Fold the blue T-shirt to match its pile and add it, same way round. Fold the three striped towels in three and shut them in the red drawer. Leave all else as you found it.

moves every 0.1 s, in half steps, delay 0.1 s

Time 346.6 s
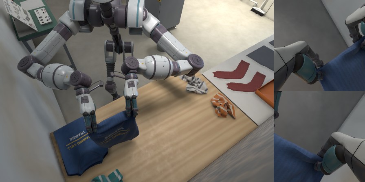C555 R449690329512576437523436427004t522539654i529563655m506563656e335695432 L494690349505577436485564575005t519462654i535437655m504435657e591702441

hold
hold
hold
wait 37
Re506518501
Re518548504
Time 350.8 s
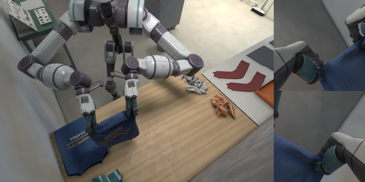C555 R449690329512576437523436427004t522539654i529563655m506563656e335695432 L494690349505577436485564575005t519462654i535437655m504435657e591702441

Re531570505
Re537574507
R502500500e541574508
Re545572508
Re549572510
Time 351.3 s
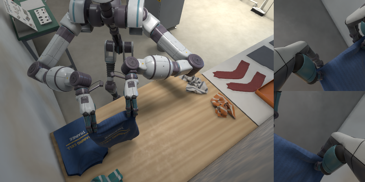C555 R449690329513577437523436427004t522539654i529563655m506563656e343711434 L494690349505577436485564575005t519462654i535437655m504435657e591701441

Re553572511
R500500500e557568511
Re561566512
Re566564514
Re572560513
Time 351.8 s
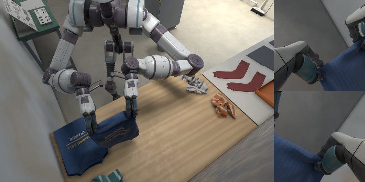C555 R449690329513577437523436427004t522539654i529563655m506563656e357729437 L494690349505577436485564575005t519462654i535437655m504435657e591702441

R500502500e557546511
Re529522505
hold
hold
hold
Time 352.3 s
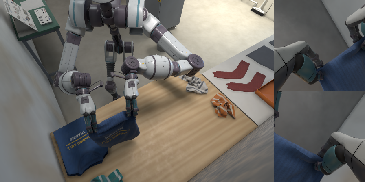C555 R449690329513576437523436427004t522539654i529563655m506563656e367738439 L494690349505577436485564575005t519462654i535437655m504435657e591702441

hold
hold
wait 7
R491500495 L491500495
R483500488500498502500 L483500490
R474500478 L472500482500498500500
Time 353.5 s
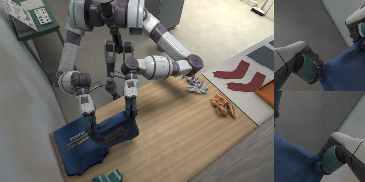C555 R448690328512576437523436427004t522539654i529563655m506563656e367738439 L493690349505577436485564575005t519462654i535437655m504435657e591702440

R465500473502498502500 L464498479500498502500
R459500470 L457498474500498502500
R457498468500498502500 L453498472500498502500e452506460
R457500466500498504500 L451500472500498504500
R455498466500498504500 L453498472500498504500
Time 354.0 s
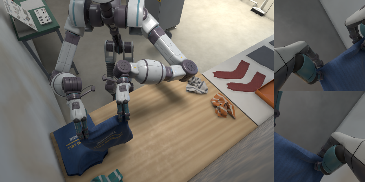C555 R439690320511577438526437427004t522539654i529563655m506563656e362734438 L483690342505577437482563575005t519462654i535437655m504435657e580705432

R457498466 L453500472502498502500
R455500466500498502500 L453498472500498502500
R455500466500496502500 L451498470500498502500e449500467
R455498466500496502500 L453500470500498504500e451498468
R455498464500498502500 L453498472500498504500e451498470
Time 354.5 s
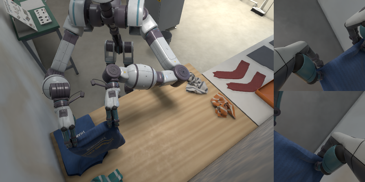C555 R427690311511578439529438427004t522539654i529563655m506563656e355729437 L470690334505578438479561576005t519462654i535437655m504435657e566706422

R457500466500498504500 L453500472500498504500
R457498466 L453498472500498502500
R457498466500498502500 L453498472500498502500
R455502466502498502500 L453498472500498502500
R457498466500498504500 L453498472500498504500e452494478
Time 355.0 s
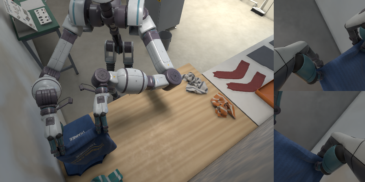C555 R415690302510579440532440427004t522539654i529563655m506563656e350723436 L457690327504579439476560576005t519462654i535437655m504435657e553706415

R459498468500498504500 L455498474500498504500
R465500473500498502500 L462498477
R472498478 L470500483
R479498486 L481498488500498502500
R489498493 L489498495
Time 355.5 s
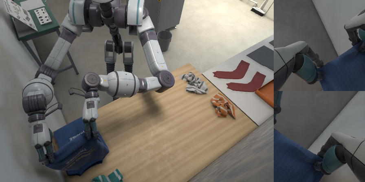C555 R406690294510580440534441427004t522539654i529563655m506563656e347718435 L447690321503580440474559577005t519462654i535437655m504435657e541705410

hold
R502500500500500502500
hold
hold
hold
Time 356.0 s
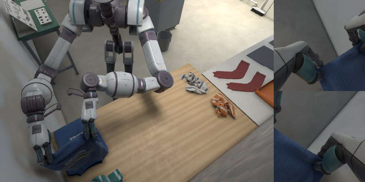C555 R405690294509580440535441427004t522539654i529563655m506563656e347717434 L447690320503580440473558576005t519462654i535437655m504435657e539705410

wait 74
Rt502533488
hold
hold
hold
hold
hold
hold
hold
hold
hold
hold
hold
hold
hold
hold
hold
hold
hold
hold
hold
hold
hold
hold
hold
hold
hold
hold
hold
hold
hold
hold
hold
hold
hold
hold
hold
hold
hold
hold
hold
hold
hold
hold
hold
hold
hold
hold
hold
hold
hold
hold
hold
hold
hold
R498508502 L500508500
R498516502 L498516502
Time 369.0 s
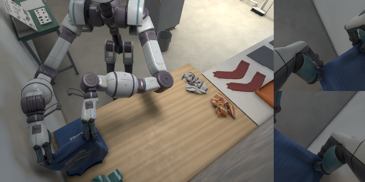C555 R405690294509580440534441427004t523539654i529563655m506563655e347717434 L446690320503580440473558576005t519462654i535437655m504435657e539705410

R496528504 L496528504
R495534509 L495534509e507514507
R491542513 L491542513e507516507
R489542515 L489540515
R486542521 L486540521
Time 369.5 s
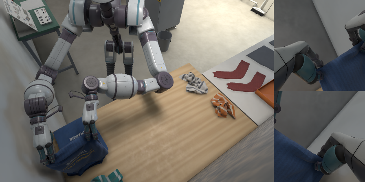C555 R404699296509580440534441427004t523539654i529563655m506563655e345721438 L445699322503580440473559576005t519462654i535437655m504435657e540709411

R482536526 L482536526
R479532532 L479532532
R479528534 L477528534
R477524536 L477524536
R477522536 L477524538e490512503
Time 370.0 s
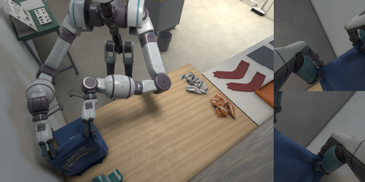C555 R399708304509580440534441427004t523539654i529563655m506563655e340728446 L440707330503580440473559576005t519462654i535437655m504435657e538715413

R475522536 L475524538
R477524536 L477522534
R477528534 L477528534
R477530532 L479530534
R479532532 L479530532500500498500
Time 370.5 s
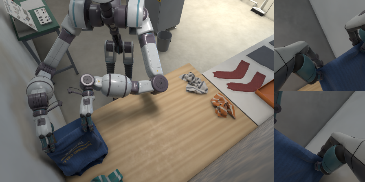C555 R393714313509580440534441427004t523539654i529563655m506563655e333733456 L434714340503580440473559576005t519462654i535437655m504435657e534720415

R479532530498500498500 L479532532498500498500e491516507
R481532530 L479532532e491516507
R481534532 L481534530e489518509
R481534530 L481534530500500500500e489520509
R478534528498498500500 L481534530
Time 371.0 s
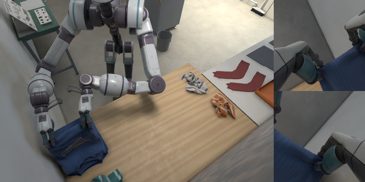C555 R387723321510579439534440427004t523539654i529563655m506563655e327737467 L429723348503579439473560576005t519462654i535437655m504435657e531725417

R480536528 L481536530498500500500
R481536530 L480534528
R482536528 L480536528498500498500
R482536528500500498500 L482538528e489516507
R484534526498500498500e483508538 L484536526
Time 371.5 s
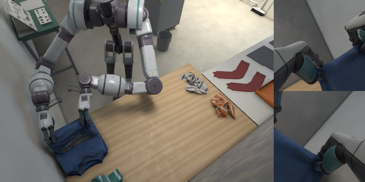C555 R382732329510578439534439428004t523539654i529563655m506563655e322740478 L424732356504578438474561575005t519461654i535437655m504435657e527731420

R484532522e485504534 L486530521
R489524515e490504523 L488524517
R493516511e495504516 L491516511
R497510506e497502508 L497510506500500500500
Re498498504
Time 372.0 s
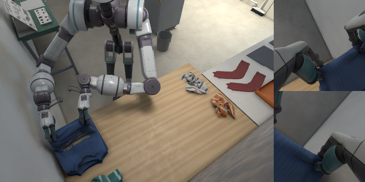C555 R379739334511578438534438429004t523539654i529563655m506563655e319742486 L420739360504578437474561575005t519461654i535437655m504435657e525734421

hold
hold
hold
hold
hold
hold
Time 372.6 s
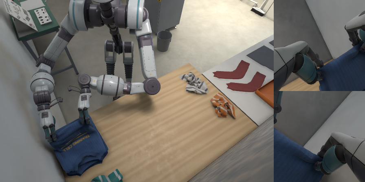C555 R379739334511578438534439429004t523539654i529563655m506563655e319742486 L421739360504578437474561575005t519461654i535437655m504435657e525734422

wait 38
R498504504 L498506504498500500500
R495510509 L495510509
R491518513498500500500 L491516513
R489520515 L490520517
R488526519 L488526521498500498500
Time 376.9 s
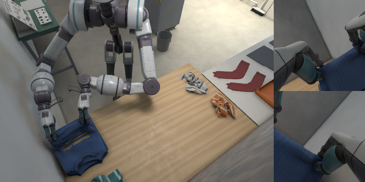C555 R378741336511577437534438429004t523539654i529563655m506563655e319742488 L419741362504577437474562574005t519461654i535437655m504435657e524736422

R488528521 L488528521
R486530521498500498500 L486530521
R486528521 L486530521e489512507
R486530521 L486528521498500500500
R486530521 L488528521
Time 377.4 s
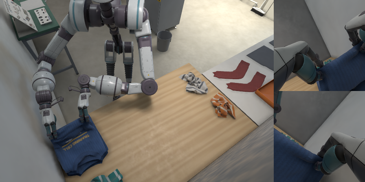C555 R375748341511576437533437430004t523539654i529563655m506563656e317744496 L416749368504577436474563573005t519461654i535437655m504435657e522740425

R488530521498500500500 L488530521e486532525
R488530521 L486530521498500498500e483546538
R488530521498500498500 L484532524e482552546
R486530521 L486530523e484548546
R486530521498500498500 L488530521496500500500e489536535
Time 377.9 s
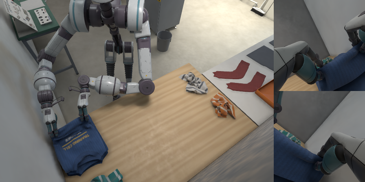C555 R371756347512575435533436431004t523539654i529563655m506563656e315745504 L412756374505576435475564573005t519461654i535437655m504435657e518749433

R486532519496500498500 L488532521494500499500
R488532519496500498500 L488532519494500499500
R488532519496500498500 L486532519496500498500
R488532521496500498500 L488532519496500498500
R488532521496500498500 L488532521496500498500e491510511
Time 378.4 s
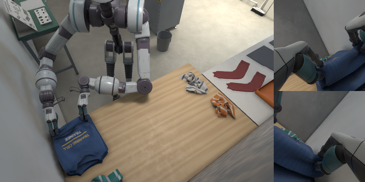C555 R368764352513573433532433433004t523539654i529563655m506563656e314746512 L409765379506573432475567570005t519461654i535437655m504435657e515755439

R488530519 L488528519
R489528515498500498500 L489524515496500500500e490520523
R491520511498500498500 L491522513e493526533
R495516509 L493518511e495524531
R496508504498500500500 L496508504e497512516
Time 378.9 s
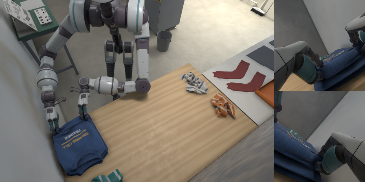C555 R365771356514571431531431435004t523539654i529563655m506563656e313746518 L406771383506571430476569568005t519462654i535437655m504435657e512760444

Lm503515492e501506508
L500502500
hold
hold
L500502500500502498500
hold
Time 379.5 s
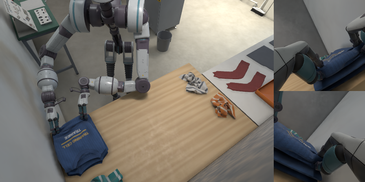C555 R365772357514571431531430435004t523540654i529564655m506563656e313746518 L406771383506571430475569568005t519461654i535437655m507434657e511761447

hold
hold
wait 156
Li494518492m500515492
R498500500t501522492i500489495m500498496 L498500500t504477492i494509495m500506495
R498498500t499500498i501513502m499511498 L498498500502502500500t502499498i497490500m499484500
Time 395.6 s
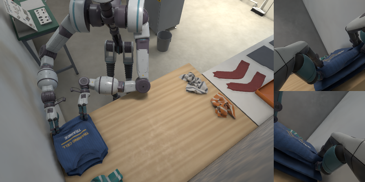C555 R365772357514571431531430435004t523540654i529564655m506563656e313746518 L406771383506571429476570568005t519461654i534437655m506434657e512761446

R498496500t499483500i501528500m499527501 L500496500t503517500i499470500m501473498
R500494500t499478500i501527499m500530500 L502494500500504500500t503522500i499471499
R500492502t499480500i500520498 L500494502t501520500i499477498m501485497
R500496502t499486500i500509499m500509499 L500494502500504500500i499491499m500493499
R498498502t500490500m500501500 L498494502500504500500i500498500
